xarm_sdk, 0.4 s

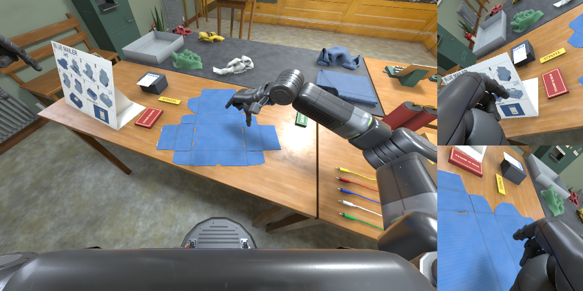R 519 -74 140, 11 10 -99, 69 71 15, 72, tips 15 -12 123, 15 106 124, 6 44 74, -10 40 66, -21 39 60. L 393 446 367, 5 -1 -100, -100 4 -5, 59, tips 15 4 125, 15 -97 126, 6 -44 75, -10 -40 66, -21 -39 60. Base. Head 0 53. Camera 86 1 548, 57 0 -82, 0 -100 0
right.set_servo_cartesian([519.2, -74.3, 140.3, 171.1, 0.5, 135.6])
right.set_gripper_position(638)
right.move_thumb(15.1, -12.3, 123.0)
right.move_index(15.4, 105.5, 123.8)
right.move_middle(6.0, 43.9, 74.0)
right.move_ring(-9.7, 39.8, 66.3)
right.move_little(-21.5, 39.0, 59.9)
left.set_servo_cartesian([393.3, 445.9, 367.4, -177.2, -0.7, -92.5])
left.set_gripper_position(526)
left.move_thumb(15.3, 4.0, 124.9)
left.move_index(15.4, -97.0, 125.7)
left.move_middle(6.0, -43.8, 74.7)
left.move_ring(-9.7, -39.8, 66.1)
left.move_little(-21.5, -39.0, 59.9)
base.move(0.0, 0.0, 0.0)
head.move(0.1, 52.7)

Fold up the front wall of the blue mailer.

right.set_servo_cartesian([528.6, -50.4, 94.8, 175.8, 1.0, 157.8])
right.set_gripper_position(637)
right.move_thumb(14.9, -12.0, 123.1)
right.move_index(15.4, 105.7, 124.1)
right.move_middle(5.9, 43.4, 74.6)
right.move_ring(-9.8, 39.8, 66.1)
right.move_little(-21.3, 39.0, 59.9)
left.set_servo_cartesian([411.4, 379.0, 296.2, -166.9, -2.1, -103.4])
left.set_gripper_position(353)
left.move_thumb(15.4, -8.7, 116.6)
left.move_index(15.5, -83.4, 115.2)
left.move_middle(5.9, -43.6, 75.1)
left.move_ring(-9.8, -40.0, 66.1)
left.move_little(-21.3, -39.0, 59.9)
base.move(0.0, 0.3, 0.0)
head.move(0.2, 52.5)
